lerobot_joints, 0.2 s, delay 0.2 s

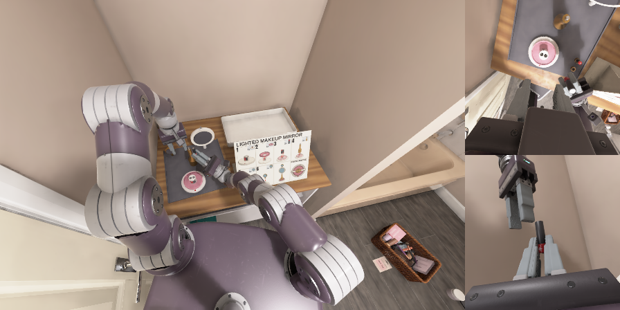R joints -36 95 29 27 -30 -100 -163, 467 246 268, 24 78 57, 96 -29 0, 13. L joints 16 12 36 87 0 45 15, 439 300 335, 1 0 -100, 53 -85 1, 40. Torso joints 885. Base. Camera 15 12 930, 58 7 -81, 13 -99 0
{"right_j1.pos": -36.3, "right_j2.pos": 94.5, "right_j3.pos": 28.9, "right_j4.pos": 26.7, "right_j5.pos": -29.8, "right_j6.pos": -99.8, "right_j7.pos": -162.6, "right_grip.pos": 13, "left_j1.pos": 16.3, "left_j2.pos": 11.8, "left_j3.pos": 36.1, "left_j4.pos": 86.6, "left_j5.pos": 0.2, "left_j6.pos": 44.8, "left_j7.pos": 15.3, "left_grip.pos": 42, "t1.pos": 884.7, "forward.pos": 0.0, "left.pos": 0.0, "turn_left.pos": 0.0}

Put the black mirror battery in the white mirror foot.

{"right_j1.pos": -36.4, "right_j2.pos": 94.5, "right_j3.pos": 28.9, "right_j4.pos": 26.7, "right_j5.pos": -29.8, "right_j6.pos": -99.6, "right_j7.pos": -162.6, "right_grip.pos": 0, "left_j1.pos": 7.9, "left_j2.pos": 14.2, "left_j3.pos": 33.8, "left_j4.pos": 83.4, "left_j5.pos": 0.6, "left_j6.pos": 48.3, "left_j7.pos": 15.7, "left_grip.pos": 42, "t1.pos": 884.7, "forward.pos": 0.0, "left.pos": 0.0, "turn_left.pos": 0.0}
